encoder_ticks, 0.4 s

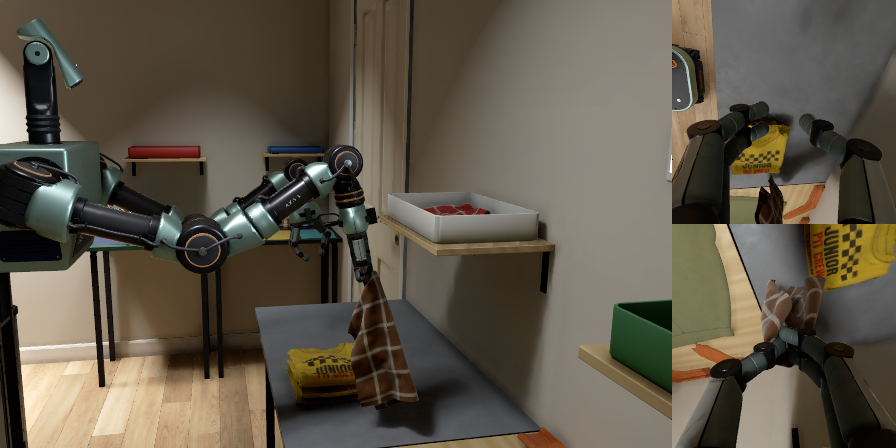R joints 66 -4 59 -3 -113 -78, 703 -210 1092, 20 -2 -98, 18 98 2, 0, tips 0 -6 146, 12 4 146, -12 5 147. L joints 53 0 74 1 -116 -172, 664 237 1036, 19 -1 -98, 97 14 19, 31, tips 0 24 145, 12 -23 147, -12 -23 146. Torso joints 721. Base. Camera 419 -1363 1413, 19 97 -18, 98 -19 1
2802,2008,2714,2010,762,1161,0,0,-6,146,12,4,146,-12,5,147,2652,2049,2889,2055,730,93,31,0,24,145,12,-23,147,-12,-23,146,721,0,0,2048

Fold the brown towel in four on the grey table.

2801,2008,2714,2011,763,1161,0,0,19,130,12,-16,136,-12,-16,136,2653,2049,2889,2055,730,93,31,0,25,146,12,-23,147,-12,-24,147,721,0,0,2048
